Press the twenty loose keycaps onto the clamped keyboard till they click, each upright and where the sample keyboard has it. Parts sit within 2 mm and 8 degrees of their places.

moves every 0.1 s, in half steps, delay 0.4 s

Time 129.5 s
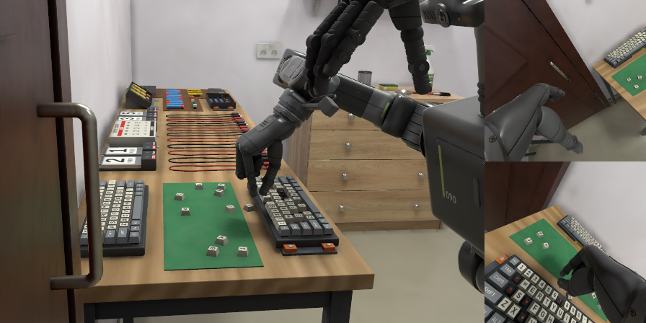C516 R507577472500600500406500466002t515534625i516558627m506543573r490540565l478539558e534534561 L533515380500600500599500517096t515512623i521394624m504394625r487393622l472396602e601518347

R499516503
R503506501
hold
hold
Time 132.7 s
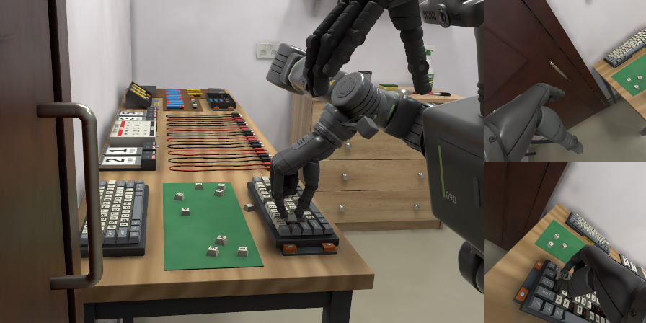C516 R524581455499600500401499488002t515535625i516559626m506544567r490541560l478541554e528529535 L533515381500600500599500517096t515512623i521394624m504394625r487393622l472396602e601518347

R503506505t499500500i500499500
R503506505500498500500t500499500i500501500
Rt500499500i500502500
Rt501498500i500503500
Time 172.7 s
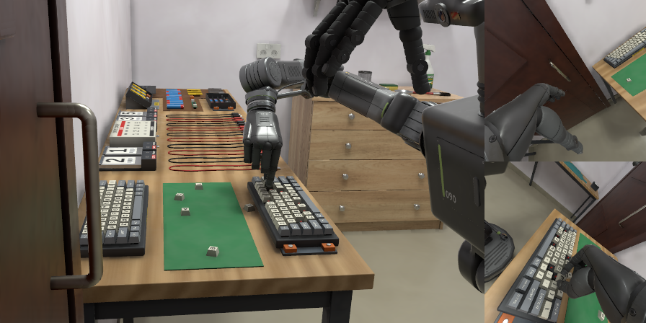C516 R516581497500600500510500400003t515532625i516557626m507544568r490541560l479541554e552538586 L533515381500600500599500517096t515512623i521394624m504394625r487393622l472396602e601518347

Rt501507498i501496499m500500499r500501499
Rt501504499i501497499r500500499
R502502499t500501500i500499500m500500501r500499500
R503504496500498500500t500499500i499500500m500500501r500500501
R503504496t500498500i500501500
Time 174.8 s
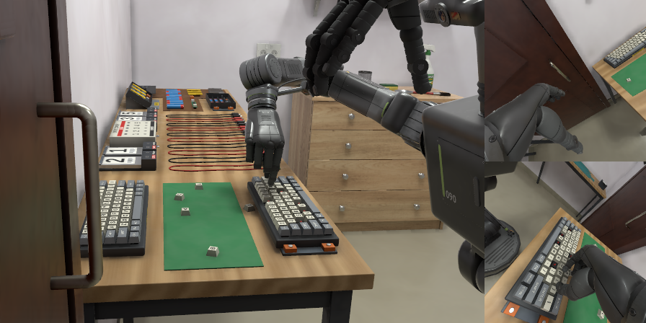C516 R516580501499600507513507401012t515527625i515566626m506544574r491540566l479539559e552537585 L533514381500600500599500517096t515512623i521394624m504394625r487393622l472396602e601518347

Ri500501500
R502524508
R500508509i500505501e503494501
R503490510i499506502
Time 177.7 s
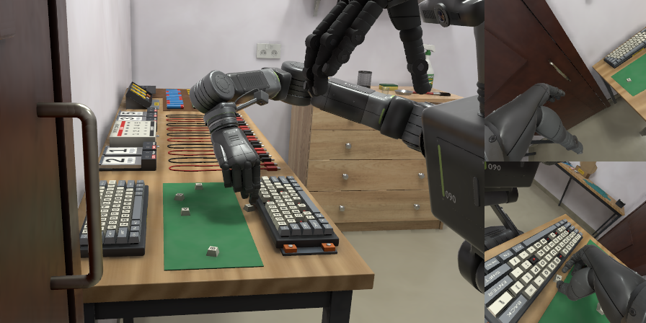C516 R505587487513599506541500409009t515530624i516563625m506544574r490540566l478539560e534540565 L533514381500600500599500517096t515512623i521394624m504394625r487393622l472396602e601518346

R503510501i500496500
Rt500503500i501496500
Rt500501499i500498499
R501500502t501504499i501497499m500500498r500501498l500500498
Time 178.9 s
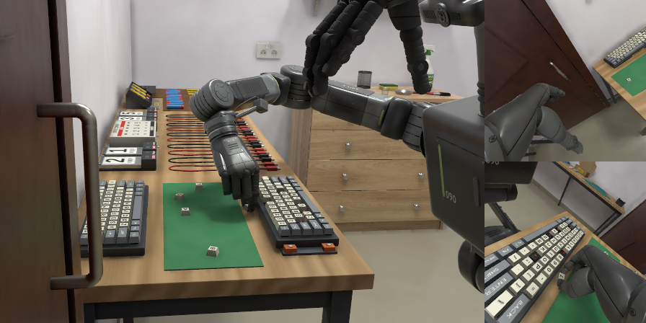C516 R505591488514599506540500408003t515534624i516559625m507544570r490540562l479539556e534543565 L533515381500600500599500517096t515512623i521394624m504394625r487393622l472396602e601518347

R500462500500524500500
R501476502500542500500e526480531
R504490503500560500500e535480545
R506498503500578500500e544482556
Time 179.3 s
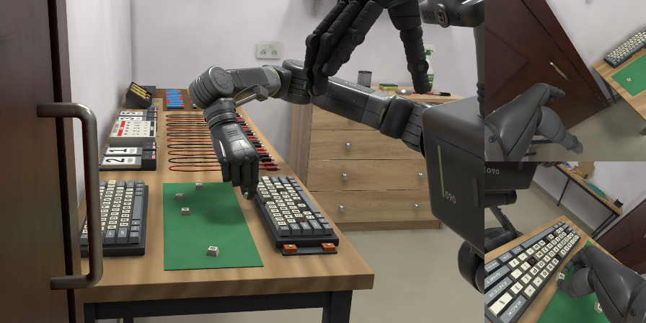C516 R505584487514599506539500408003t515533624i516559625m507544568r490541561l479540555e535539565 L533514381500600500599500517096t515512623i521394624m504394625r487393622l472396602e601518347

R509500500500590500500
R510496497498596501500e554464546
R513498495498594501500e552440524
R515498494498588501500e547428507
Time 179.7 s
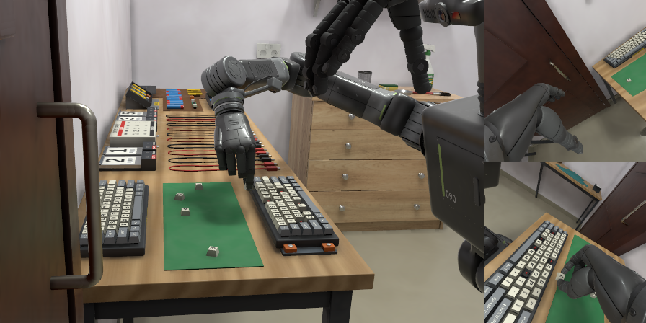C516 R505580487515599501507500400003t515533624i516559625m507544568r490541560l479540555e539535570 L533515381500600500599500517096t515512623i521394624m504394625r487393622l472396602e601518347

R517496493499580498500
R515498494499574498500e518450483
R515498494500576500500e501472481
R514498492500576500500e482492475
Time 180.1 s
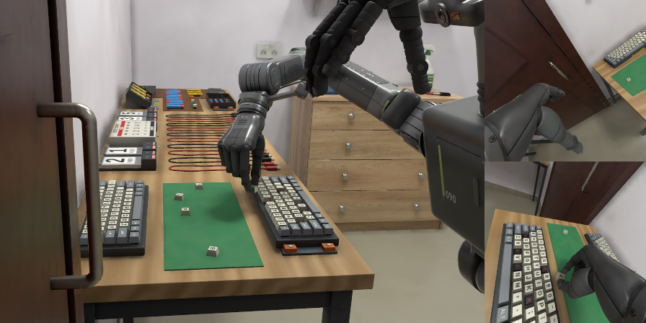C516 R507580486512599492446500416003t515533624i516559625m507544568r490541560l479540555e549528579 L533515381500600500599500517096t515512623i521394624m504394625r487393622l472396602e601518346

R516498491500582500500e468492461
R516498491500592500500
R518496488500598500500
R518498488500600500500e473438385
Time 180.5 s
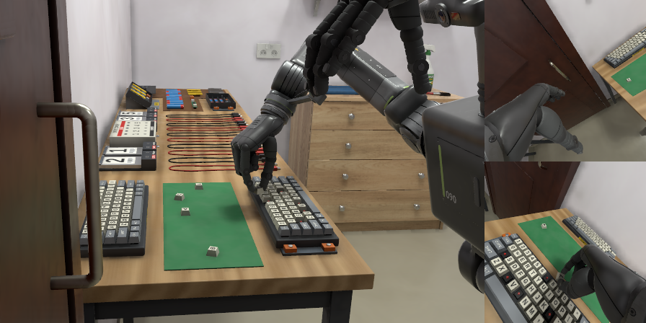C516 R510580485506599486409500460003t515533624i516559625m507544568r490541560l479540555e553518576 L533515381500600500599500517096t515512623i521394624m504394625r487393622l472396602e601519347

R517498489500600500500e479444380
R516498491500600500500e483454380
R516498491499602498500e485468383
R512500493499600498500e486482394
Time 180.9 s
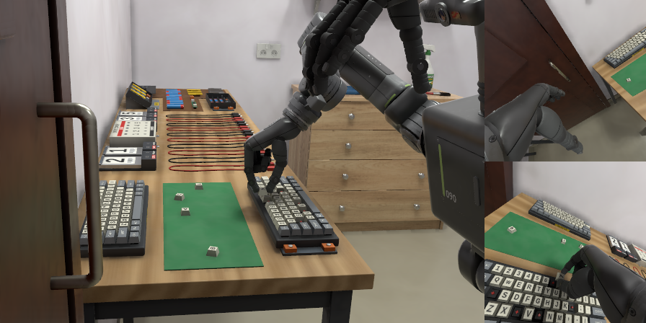C516 R512580483498599485401500514003t515533624i516559625m507544568r490541560l479540555e548513565 L533514381500600500599500517096t515512623i521394624m504394625r487393622l472396602e601518347

R510504497501596497500t501504499r500501499
R506504499500586500500
R504502500500572500500
R502500499500554500500e494504460
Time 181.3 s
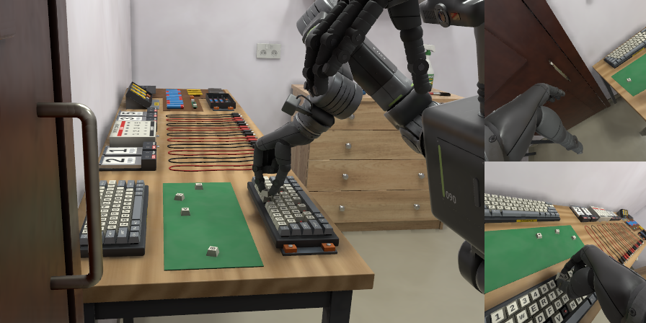C516 R515580481489599489432500574003t515533624i516559625m507544568r490541560l479540555e545503542 L533514381500600500599500517096t515512623i521394624m504394625r487393622l472396602e601518347

R503500501500534500500
R503500501500514500500
hold
hold
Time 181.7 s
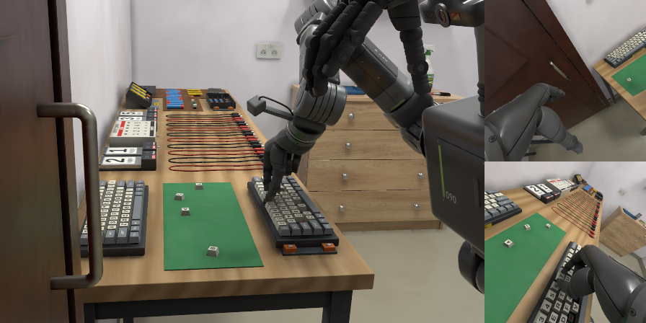C516 R515581480485599497482500598003t516533624i516559625m507544568r490542560l479540554e542503528 L533515381500600500599500517096t515512623i521394624m504394625r487393622l472396602e601518347

hold
R502502504t500502500i500498500
R503506505t500499500i500501500
R503504505500498500500
Rt500498500i500502500
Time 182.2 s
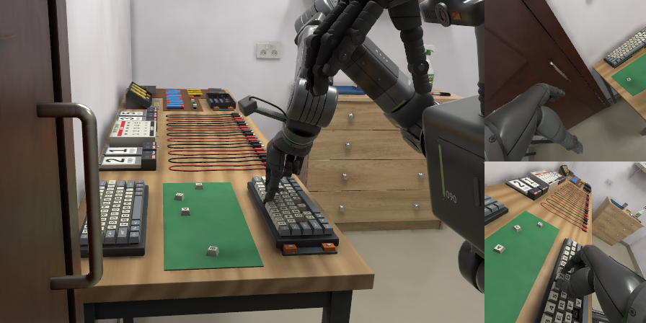C516 R516581480485599499492500600003t516533624i516559625m507544568r490542560l479540554e542504524 L533515381500600500599500517096t515512623i521394624m504394625r487393622l472396602e601518347

Rt500498500i499502500
Rt500497500i499503500
Ri500504500m500500502r500500502l500500502
Ri500503500m500499504r500500503
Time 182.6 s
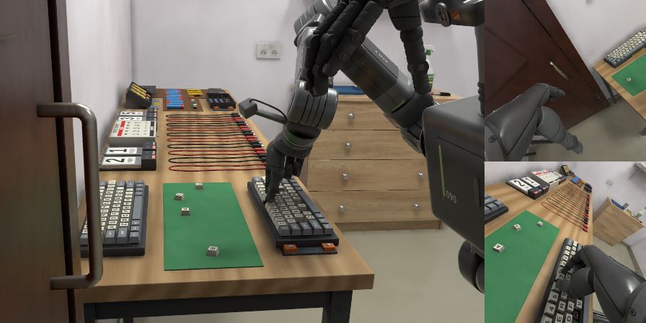C516 R516582481485599499491500600006t515532624i516560625m507544568r490542560l479540554e542504525 L533515381500600500599500517096t515512623i521394624m504394625r487393622l472396602e601518347

Rt500499500i500502500l500500503
R501494497495500496500m500499503r500500502
R500488491491500487500m500500502r500500502
R499486485489498479500m500500502l500500501e495508507
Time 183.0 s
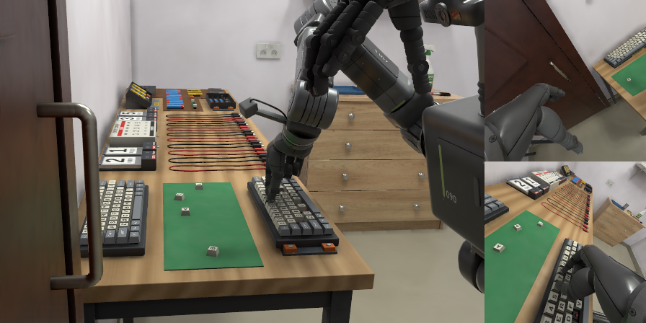C516 R516582481485599499491500600010t515529624i515564625m507544569r490542561l478540556e542504525 L533515381500600500599500517096t515512623i521394624m504394625r487393622l472396602e601518347

R499492480488498477500r500499501
R500500484491498482500r500499501l500499501
R501508493
R502518499r500499501
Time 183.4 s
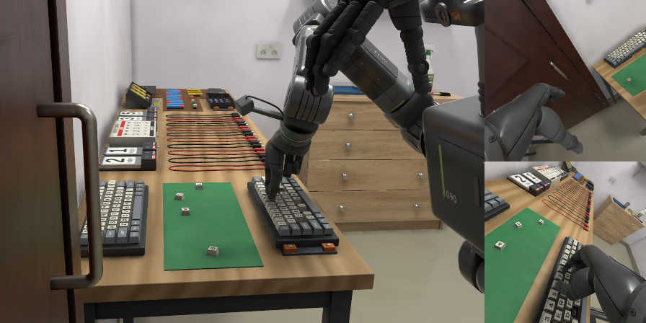C516 R516581479491599495491504600011t515529624i515565625m507543573r490542564l478540558e541504526 L533515381500600500599500517096t515512623i521394624m504394625r487393622l472396602e601518347

R501528502l501500501
R503532501
Ri499502501
R501518497496500497500i499504502
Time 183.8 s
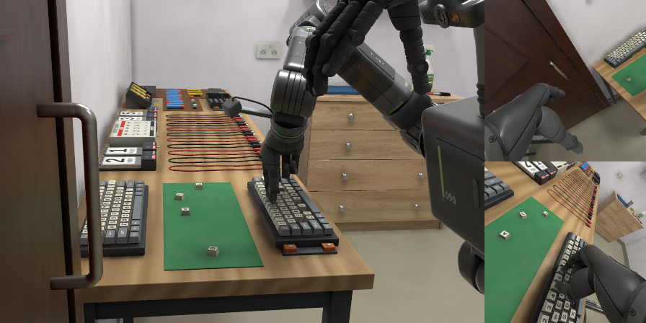C516 R516581476501600490491510599010t515529624i515565625m507543574r490541565l478539559e540506526 L533515381500600500599500517096t515512623i521394624m504394625r487393622l472396602e601519347

R503502496i499505502
R503486496i499506502
R502472499i499505502
R504468503
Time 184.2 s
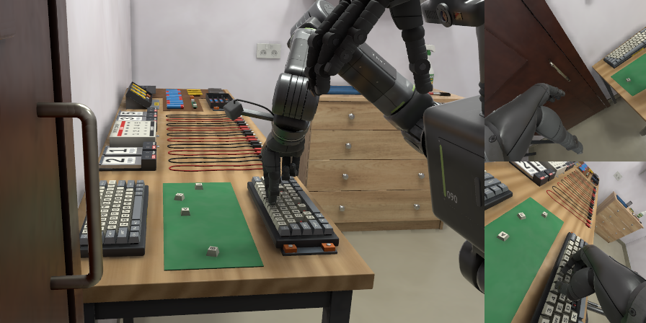C516 R516582477499600491491508599009t515529624i516562624m507543574r490540566l479539560e539507526 L533514381500600500599500517096t515512623i521394624m504394625r487393622l472396602e601519347

R505478504i500499500
Ri501497499
hold
hold
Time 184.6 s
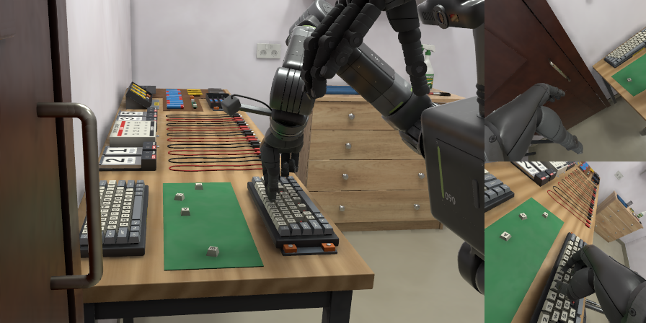C516 R516578476501599490491510599012t515528624i515568626m507543574r490540566l479539560e540506526 L533515380500600500599500517096t515512623i521394624m504394625r487393622l472396602e601519347

R486490517502500499500
R472482536503498501500
R445480563504496500500e500502538
R426488583505494502500e498508547
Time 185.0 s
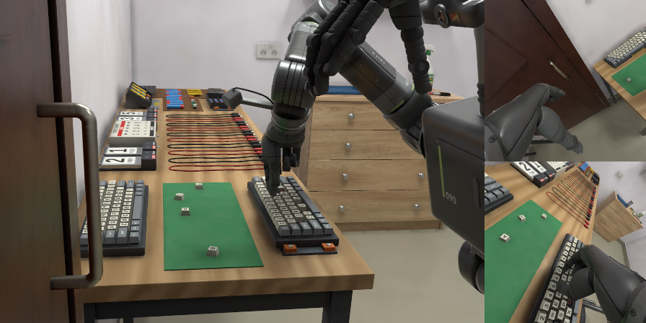C516 R516577476501599490491510599011t515528624i516565625m507543574r490540566l479539560e541506527 L533514381500600500599500517096t515512623i521394624m504394625r487393622l472396602e601518347

R412498595507494501500e494516548
R411508596507494501500e490524544
R412514595507494501500e490526540
R415522591506494503500e487530534
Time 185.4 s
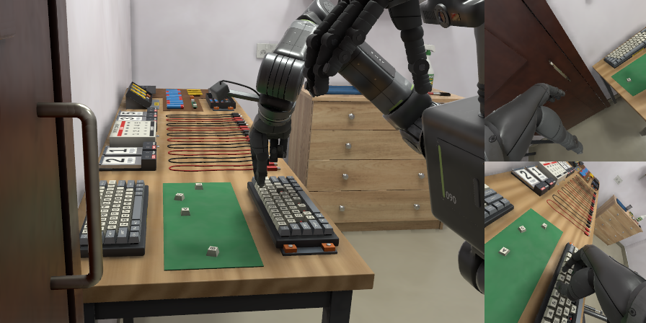C516 R508575484501600492489508599011t515528624i516565625m507543574r490540566l479539560e541506531 L533514381500600500599500517096t515512623i521394624m504394625r487393622l472396602e601518347

R425534584506496503500e485532526
R438540570506496503500e484530517
R459542547
R480536522
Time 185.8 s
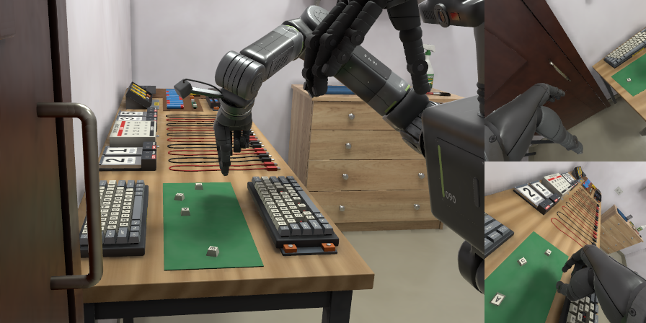C516 R490577503502600496485504599011t515528624i516565625m507543574r490540566l479539560e539510540 L533515381500600500599500517096t515512623i521394624m504394625r487393622l472396602e601518347

R493524508
hold
hold
hold
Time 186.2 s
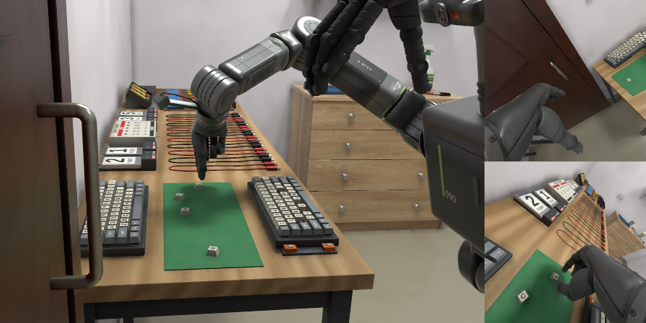C516 R479585515501600500483500598011t515528624i516565625m507543574r490540566l479539560e537515545 L533514381500600500599500517096t515512623i521394624m504394625r487393622l472396602e601518346

hold
R501514502t500502500i500497500
R501526502500502500500t500504500i500495500
R501524502i500495500
Rt500504500i500495500
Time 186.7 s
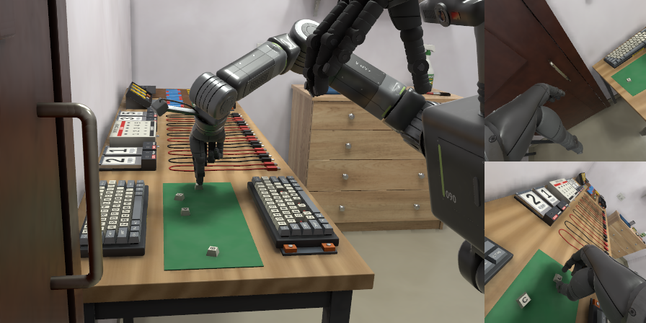C516 R478587516500600500483500598011t515528624i516565625m507543574r490540566l479539560e536517545 L533514381500600500599500517096t515512623i521394624m504394625r487393622l472396602e601518346

R503502501t500504500i501495500
Ri501494500
Rt500501500i501496499
Rt500504498i501493497m500501498r500500498l500500498
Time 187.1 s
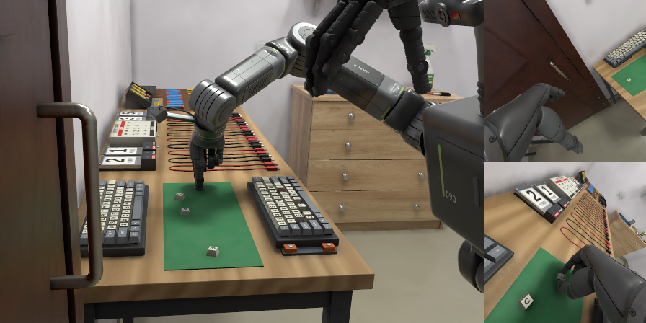C516 R478590516500600500484500599005t515532624i515561626m507543574r490540566l479539560e535519545 L533514381500600500599500517096t515512623i521394624m504394625r487393622l472396602e601518346

Rm500500497r500500497
R503500501t500506499i501492498m500500497l500500497
R502490499m500500497r500500497
R505478497m500500497l500500498
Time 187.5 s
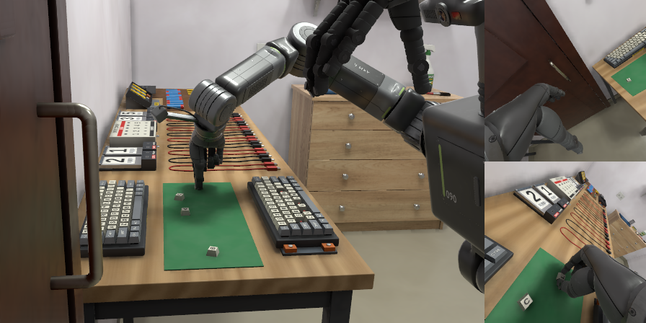C516 R478590516500600500484500599003t515533625i516560626m507543574r490540566l479539560e535519545 L533515381500600500599500517096t515512623i521394624m504394625r487393622l472396602e601518346

R517476493r500501498l500501498
R535482488
R556484477e513478500
R573480467500502500500e518470495
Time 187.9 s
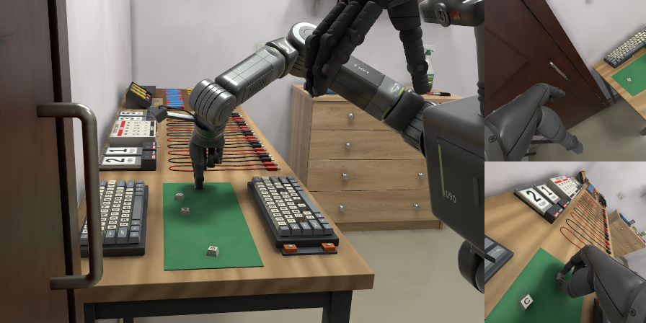C516 R478589515500600500484500599003t515533625i516558626m507544569r491540562l479540556e535518545 L533515381500600500599500517096t515512623i521394624m504394625r487393622l472396602e601518346

R587470460500504500500
R597464457
R602472454499504498500
R604486453499504498500
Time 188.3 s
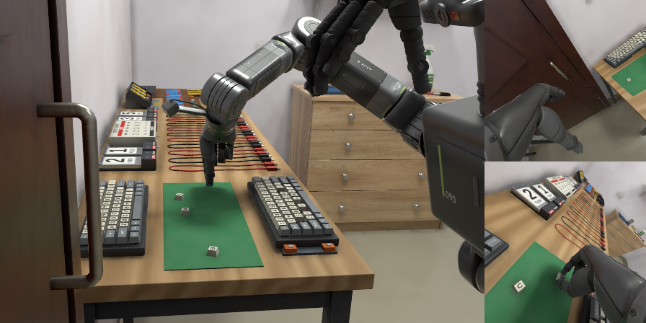C516 R488585511500600500484500599003t515533625i516558626m507543568r491541561l478541555e538514546 L533515381500600500599500517096t515512623i521394624m504394625r487393622l472396602e601519347

R599494456501504497500e513474473
R589498459
R567500469499502498500t502507498i501495498m500501499r499501499l500500499
R546504480
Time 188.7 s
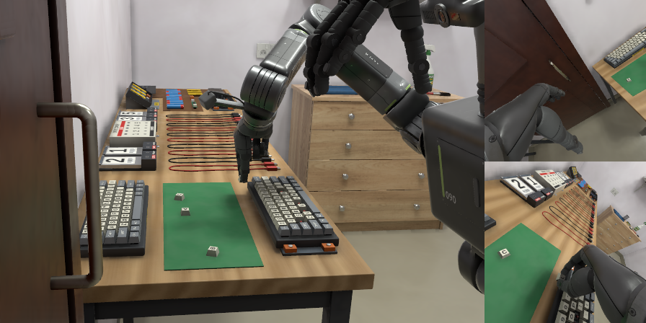C516 R505580503499600500486500599003t515533625i516558626m507543568r491541560l478541555e541509545 L533514381500600500599500517096t515512623i521394624m504394625r487393622l472396602e601518347

R523502492
hold
R503498501500500500500
hold
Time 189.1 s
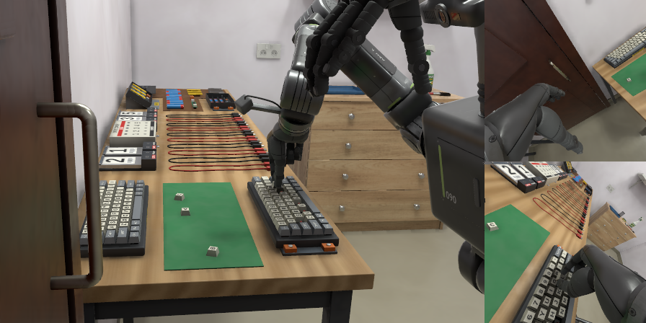C516 R521581495500600500488500599003t516534625i516558626m507544567r490541560l478541554e543504539 L533515380500600500599500517096t515512623i521394624m504394625r487393622l472396602e601518347

hold
R502504504500496500500t500503499i500497499
R502506504500492500500t500499500i500499500
R502506504i500501500
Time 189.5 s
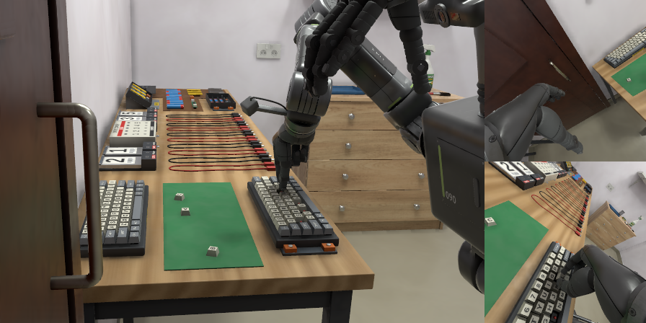C516 R522581495500600500488500599003t516534625i516559626m507544567r490542560l478541554e543504539 L533515381500600500599500517096t515512623i521394624m504394625r487393622l472396602e601518347

Rt500499500i500502500
Rt500498500i500503500
Rt500497500i499504500
Rt500495500i499507500m500500502r500500502l500500502
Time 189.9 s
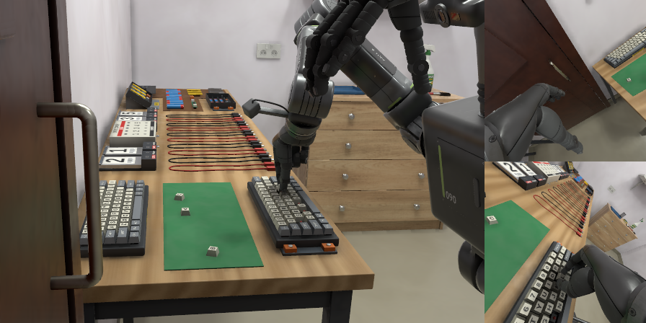C516 R522582495500600500485500599004t516533625i516559626m507544567r490542560l478541554e543504539 L533515381500600500599500517096t515512623i521394624m504394625r487393622l472396602e601518347

Rt500495500i499507500r500500503l501499504
Rt499495500i499506500m499500502r500501503
R504494498496498500500m499500502r500500502l501499503
R504488491490498498500m500500502r500500502
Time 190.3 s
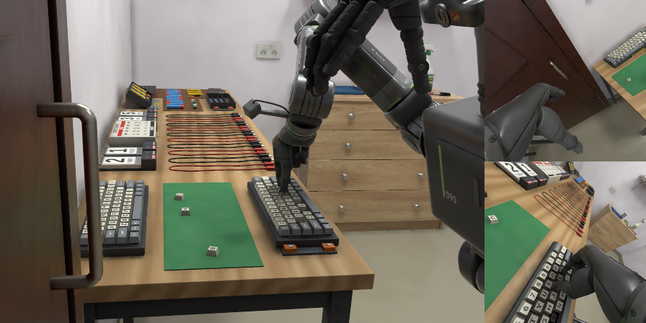C516 R522582495500600500484500599007t516531625i516561625m507544567r490542560l478541554e543504539 L533515381500600500599500517096t515512623i521394624m504394625r487393622l472396602e601518347

R506486486487500498500t500501500i500500501m500500502
R507490483486502499500t500503500i500498500m500500502r500499501l500500501
R506500486488500499500m500500502r500499501
R503510494
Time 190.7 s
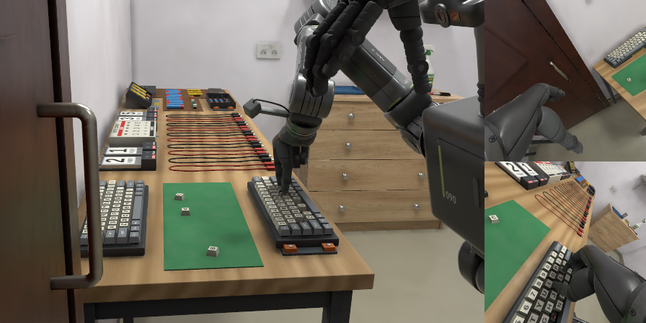C516 R523582494500600498484502599016t515526624i515568625m506544570r490542563l479539558e543504539 L533515381500600500599500517096t515512623i521394624m504394625r487393622l472396602e601518347

R502520499i500499500m500500502r500499501
R502528504i500499500
R504532503499500498500
hold
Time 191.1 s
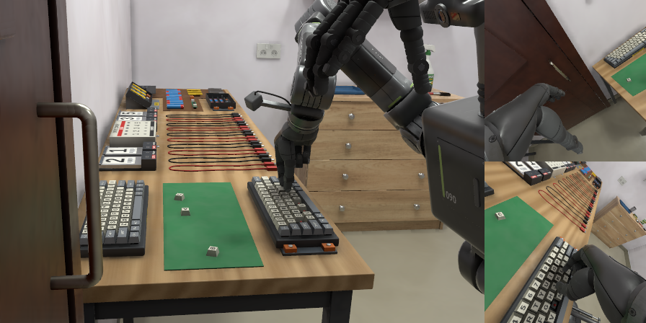C516 R524581491501600490484510598013t515528624i515567625m506544573r490541565l479539560e544504541 L533514381500600500599500517096t515512623i521394624m504394625r487393622l472396602e601518347

R501520497i499504502
R503502496i499506503
R503486496
R503474501i499506502
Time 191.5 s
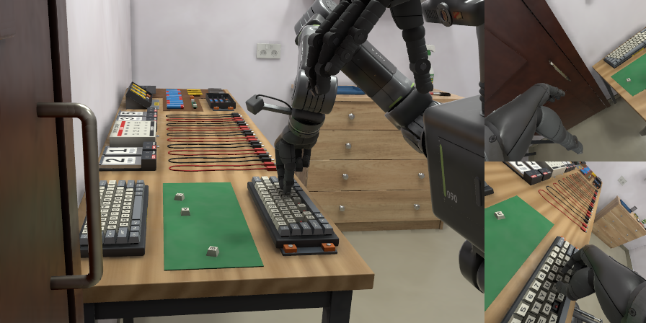C516 R523582492500600491484509598010t515528625i516562624m506544574r490540566l479539560e543505541 L533514381500600500599500517096t515512623i521394624m504394625r487393622l472396602e601518347

R504470503
R504478503i500499499m500499500
hold
Ri500498499
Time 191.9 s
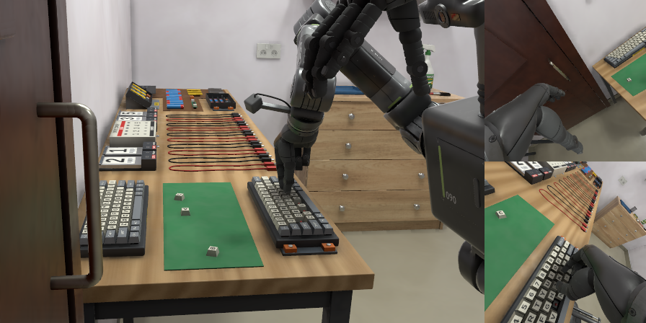C516 R523581491502600491484510598012t515528625i515566626m506544574r490540566l479539560e543505541 L532515380500600500599500517096t515512623i521394624m504394625r487393622l472396602e601519347

hold
R499498503500498500500
R482490505502488499500
R457482509503472501500e500502509
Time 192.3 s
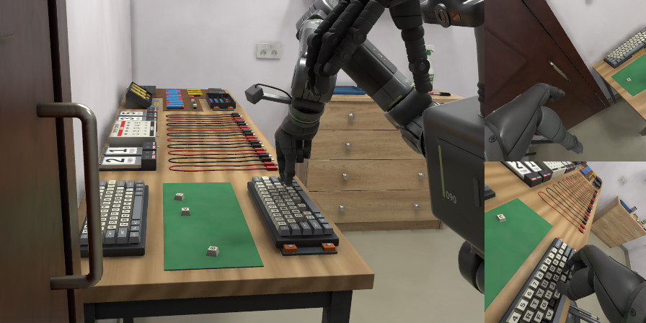C516 R524577491501599490484510598011t515528624i515566625m506543575r490540566l479539560e544504542 L533514381500600500599500517096t515512623i521394624m504394625r487393622l472396602e601518347

R419482514504448503500e496510518
R389488517505430504500e490522528
R373498518505420504500e485534535
R370506520505418504500e485538540
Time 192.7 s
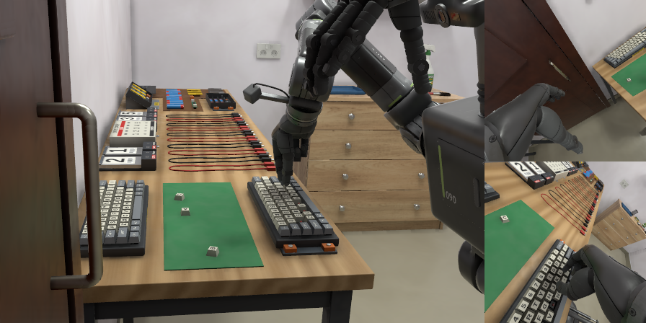C516 R521576491502600491479509597011t515528624i515565625m506543574r490540566l479539560e544504542 L533514381500600500599500517096t515512623i521394624m504394625r487393622l472396602e601518347

R373514521504418507500e486542542
R376522519505420509500e486546542
R391532517502428508500e483550536
R410540514502440508500e484548529
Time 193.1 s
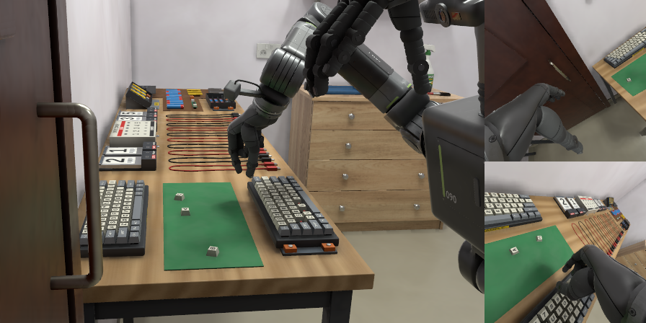C516 R499575494505600495437507577011t515528624i515565625m506543574r490540566l479539560e543508548 L533515381500600500599500517096t515512623i521394624m504394625r487393622l472396602e601518347

R441542509499460507500
R469538505498478505500
R489520501
R498508501
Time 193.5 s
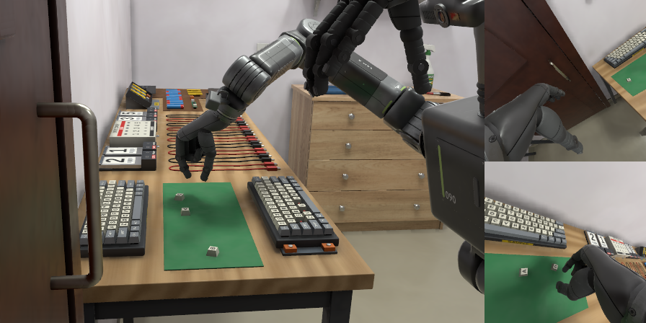C516 R476580497503600500407503536011t515528624i515565625m506543574r490540566l479539560e540516555 L533514381500600500599500517096t515512623i521394624m504394625r487393622l472396602e601518347

R503500501500500500500
hold
hold
hold
